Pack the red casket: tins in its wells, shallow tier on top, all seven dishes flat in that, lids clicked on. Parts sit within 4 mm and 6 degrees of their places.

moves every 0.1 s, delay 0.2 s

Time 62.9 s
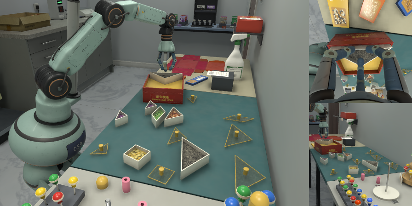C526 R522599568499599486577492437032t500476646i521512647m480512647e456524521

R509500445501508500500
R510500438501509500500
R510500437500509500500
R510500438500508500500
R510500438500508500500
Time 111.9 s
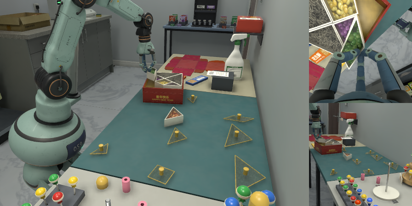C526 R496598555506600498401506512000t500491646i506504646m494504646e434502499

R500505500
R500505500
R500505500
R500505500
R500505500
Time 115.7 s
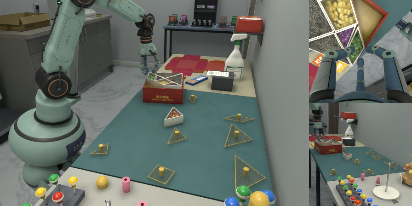C526 R499598548505600498402506516031t500476647i520512646m480512646e434502497

R528500446499510503500
R529500446499511503500
R529500445499511502500
R528501446499511502500
R529504446499510502500
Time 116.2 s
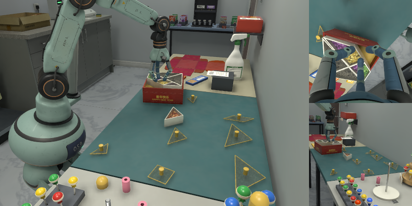C526 R513598520500600498406500535031t500476647i520512646m479512646e438503490

R529514446499510502500
R528524448499510502500
R524531455498509501500
R519532465498507501500
R511524479499504500500
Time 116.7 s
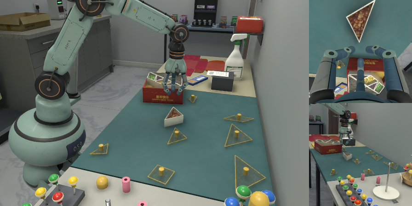C526 R528603490495600499415496553031t500476647i520512646m479512646e450510484

R505514490500502500500
hold
R501501500
hold
hold
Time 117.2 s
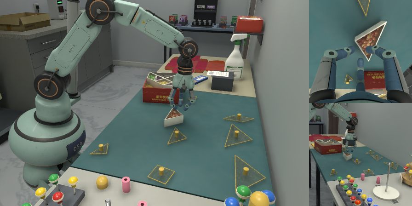C526 R533614479493600499419495559031t500476647i520512646m479512646e457516481

R500503501t500505500i496498500m504498500
R500507501499500500500
R500511501t500505500m504498500
R500513501t500505500i496498500m504497500
R500512500t500505500
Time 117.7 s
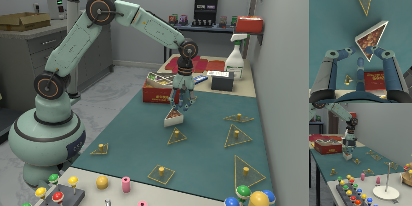C526 R533615479494600498419496559025t500480647i518510646m482511646e458516481

R500509500t500505500i496498500m504497500
R500506500t500505500i496498500m504498500
Rt500505500i496498500m504498500
R500501500t500505500i496498500m504498500
R500501500t500505500i496498500m504497500
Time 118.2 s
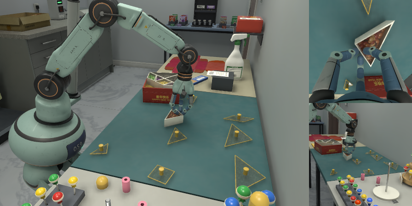C526 R533621479493600497419496559013t500487647i513508646m487507647e460518482

Rt500505500i498499500m504497500
Ri501500500m504497500
Rm505497500
Rt500504497i495496497m504498497
R500500500t500509495i488493494m510494493
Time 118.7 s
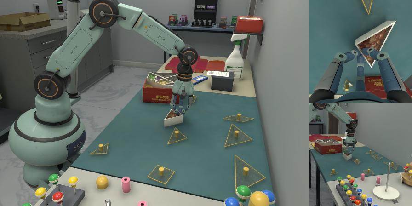C526 R533621479494600497419496559003t500493648i511507647m492504647e460518482

R500497500t500514492i483490490m515491489
R500491501500501500500t500514492i483490489m516491489
R497479504500505499500t500509495i488493493m511494493
R493468508500511499500t500509495
R487459515500521499500
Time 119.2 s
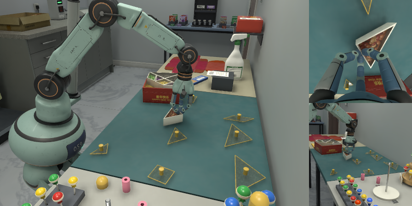C526 R533619480493600497420496559000t500495646i509506646m494504646e459517482

R483456522500531499500t500510495i488492493m511493493
R479458526500537499500t500511494i486491492m513492492
R478463528500540499500t500512493i485490490m514491490
R478476528500540499500t500513492i484490489m515491489
R477488528501540499500
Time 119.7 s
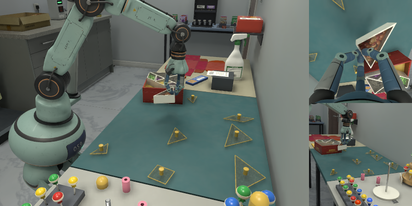C526 R526598489496600499453498588000t500495647i509506646m494504646e446508484

R477495529501541499500i484490490
R477499529501542500500
R478501528502541500500
R477500528502541500500
R477500528502541501500
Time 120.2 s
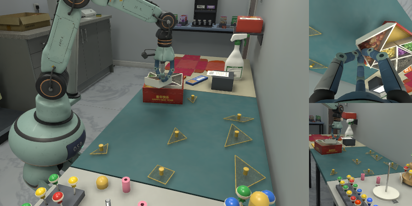C526 R514591505499600502527498596000t500495646i509506646m494504646e434501486

R478500528503540501500
R481502524503535501500
R485504518502528501500
R491507511501517501500
R495508506501508501500
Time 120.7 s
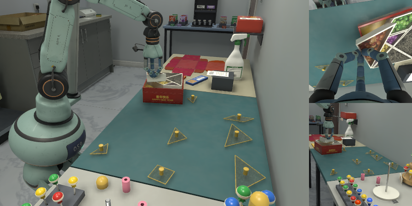C526 R503592520501600506585496553000t500495646i509506646m494504646e427499486

R498506502501503500500t500511494i487491492m513492492
Rt500509495i489492493m510494493
hold
hold
R501500500501499501500
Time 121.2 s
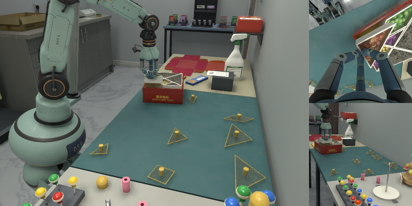C526 R500595524501600507592496538000t500495646i509506646m494504646e426498486

R500501500503497501500
R500503499503497501500
R500503499502498501500
R500504500501498500500
R500505500
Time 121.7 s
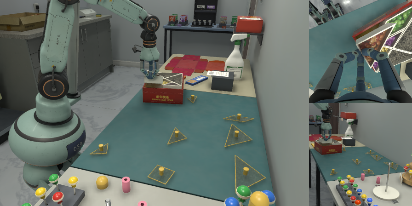C526 R500595524500600510591496541000t500495646i509506646m493504646e426499486

R499505500500500500500
R499505500
R500505500
R500505500
R500505500
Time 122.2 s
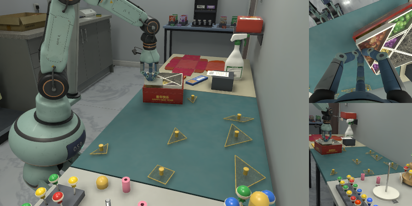C526 R500598524500599511591496542000t500495646i509506646m493504646e427499486

R500505500
R500505500
R500505500
R500505500
R500505500
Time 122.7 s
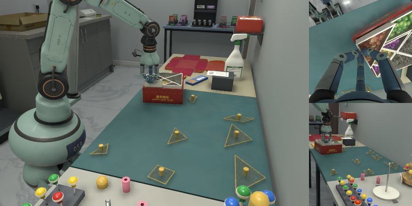C526 R500601524499599510591496542000t500495646i509506646m493504646e428499486

R500505500
R500505500
R500505500t500510495i490492494
R500505500
R500505500
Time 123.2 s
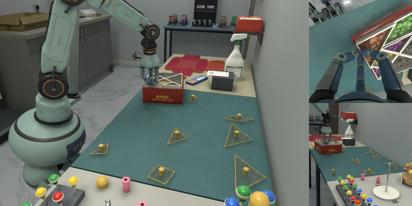C526 R500604524500599510591496542000t500495646i509506646m493504646e430500487

R500505500t500509495
R500504500
hold
hold
R500500500t500505498i495496497m505497497
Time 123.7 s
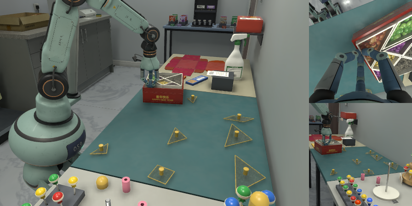C526 R500606524500599510591496542000t500495646i509506647m494504646e431500487

R500499500t500499500i499500500m500499500
Rt500498500i502501500m498501500
R500498500t500496500i503502500m497502500
Rt500492500i506503500m495503500
Ri505502499
Ri501500500
hold
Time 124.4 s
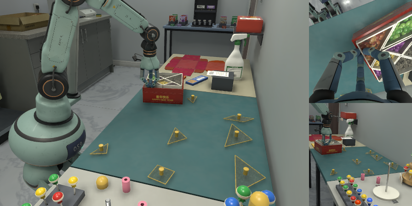C526 R500605524500599511591496542009t500490647i513508647m490506646e430500487

Rt500494500i503501500m494503500
R500496500t500489500i508504500m490506500
R501491500
R501484498i505503500
R501480494500499500500
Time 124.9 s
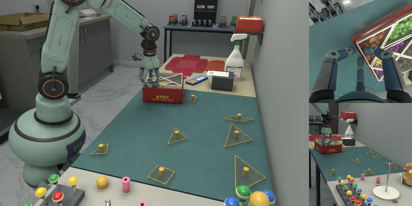C526 R500604524500599511591496542028t500477647i519511647m481511646e430500487

R503485483500497500500m499500500
R505494470499494500500
R508499454499491499500
R510500442498489499500
R511500437498488499500
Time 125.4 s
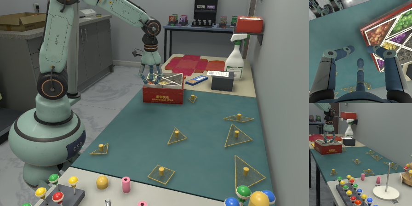C526 R502598514499599510588496548036t500474647i523513647m477513646e426499485

R512500435498488499500
R513500433498488499500
R512500433498487499500
R512500434497487499500
R512501434497488499500
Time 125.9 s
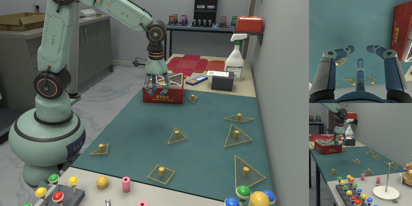C526 R507597479500600509575495566036t500474647i523513647m477513646e427499480

R512501435497488499500
R513501434498488499500
R513500433498487499500
R513501434497487499500
R512504434497488499500
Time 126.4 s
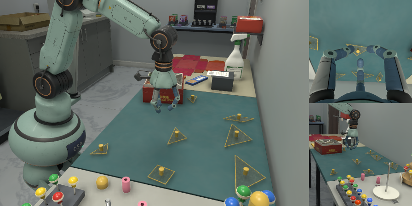C526 R513597442500600506557495582036t500474647i523513647m477513646e437504473

R512509434498488500500
R513520434498488500500
R513531436497488499500
R511536445497490499500
R508535457498492499500
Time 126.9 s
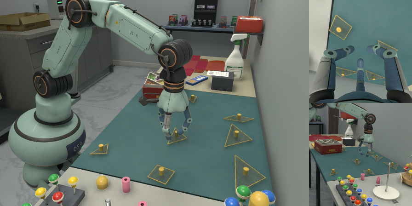C526 R518603407500600503537497593036t500474647i523513647m477513646e450515457

R505525473499495499500
R503514487499497500500
R501506496
hold
hold
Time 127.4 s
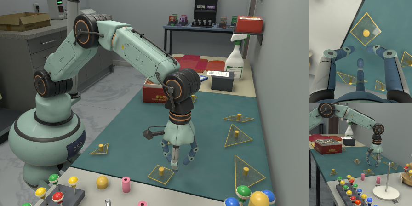C526 R521616390500600501526499597036t500474647i523513647m477513646e457529444

hold
B503501504
B512504516
B525509533
B536514549
B544517560
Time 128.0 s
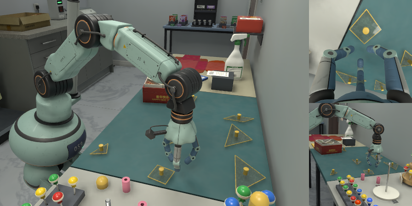C526 R524616392500600501524499597036t500474647i523513647m477513646e460529445

B548519565
B548519565
B543517560
B536514550
B526510536
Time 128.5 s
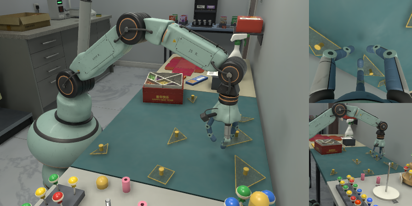C526 R566616423500600501503499600036t500474647i523513647m477513646e492529461

B513505518
hold
hold
hold
hold
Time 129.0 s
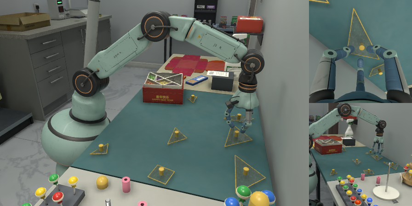C526 R585616443499600501491499600036t500474647i523513647m477513646e507529472

hold
hold
Rt500502500i499499500m501500500
R499503501t500506500i496498500m504498500
R499507502
R499512502t500506500i495498500m504498500
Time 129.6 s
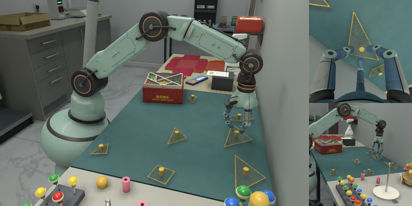C526 R584616442500600501491499600035t500475647i522513647m477513646e506529471

R499515502t500506500i495497500m504498500
R499513501t500506500m504498500
R500510500t500506500i495497500m504498500
R500506500t500506500i495497500m504498500
Rt500506500i495497500m504497500
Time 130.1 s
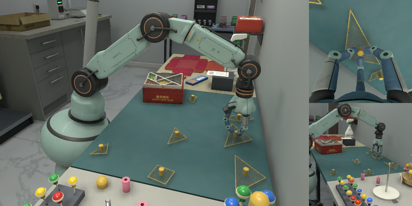C526 R584622443500600501491499600020t500484647i516509647m483510647e507530471

R500501500t500506500i495497500m504497500
R500502500t500502499i498499499m501499499
Rt500507496i492495495m507496496
Rt500511493i486492491m513492492
R500501500t500514492i483490489m516491490
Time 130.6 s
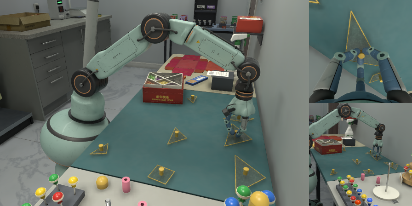C526 R584624443500600501491499600010t500490648i512507648m487508647e508531471

Rt500513493
R500500500t500512493
R500497500i484490490
R500491501
R498479504500503500500
R494467511500509500500
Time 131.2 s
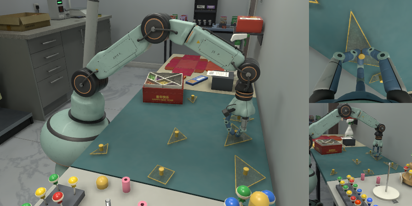C526 R584624443500600501491499600008t500492646i511507646m488507646e508531471

R487459523500519500500
R481456536500529500500
R477458546500537500500
R474464551500541501500
R472476553500543501500
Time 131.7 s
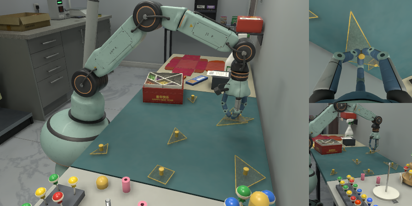C526 R579606453500600501519499598008t500492646i511506646m488507646e499520477

R471488554500544500500
R472495554501545500500
R472498554501544501500
R472500553501544501500
R472501554501544500500
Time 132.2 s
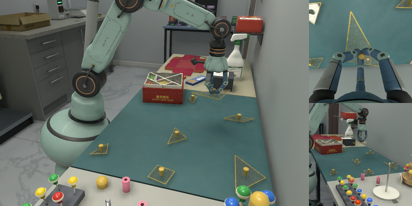C526 R565595482501600500584499554008t500492646i511506646m488507646e481506489

R472501555501544500500
R472500554501544500500
R472500554501545500500
R472500553501544500500
R473501553501543500500
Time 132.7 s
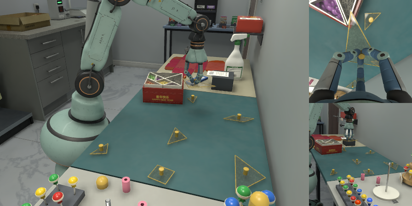C526 R550595511501600500597499475007t500492646i511506646m488507646e470501495

R475500551501541500500
R478501543501535500500
R483502532501527500500
R490505519501516501500
R496507509501507501500m516493491
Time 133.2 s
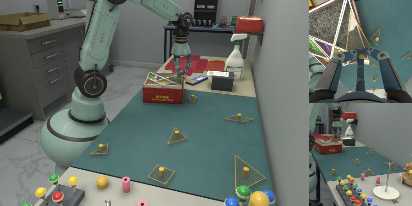C526 R537595538501600499553499415007t500492646i511506646m488507646e466500498

R499505503
hold
hold
hold
R500502501500503499500
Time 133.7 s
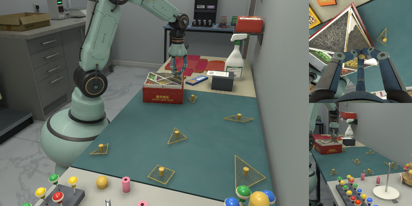C526 R534597544500600500539500408007t500492646i511506646m488508646e467500500

R500503502500505498500
R500505502500504498500
R499506502500503498500
R500507501t500511494i483491489m515491491
R500508500500500500500
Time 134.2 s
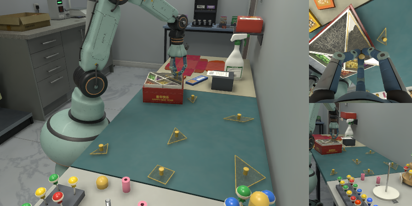C526 R534598544502600500534499406007t500492646i511506646m488508646e467500500

R500509500
R500509500
R500511500
R500513500
R500513500t500512494i484491491
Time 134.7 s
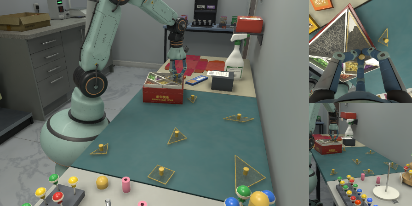C526 R534602545503600500533499406007t500492646i511506646m488508645e468500501

hold
hold
R500505499t500506497i492495496m508495496
R500499499t500499500i499500500m501500500
R500498500t500498500i501501500m498501500
R500497500t500497500i503502500m497502500
